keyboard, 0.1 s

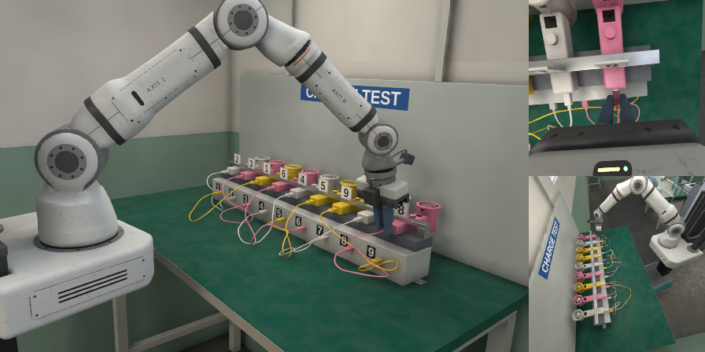R 288 351 978, 19 97 14, 60 0 -80, 11. Base. Camera 472, 1 23 97, 100 -2 0

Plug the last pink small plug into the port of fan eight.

> d2 w2 x11
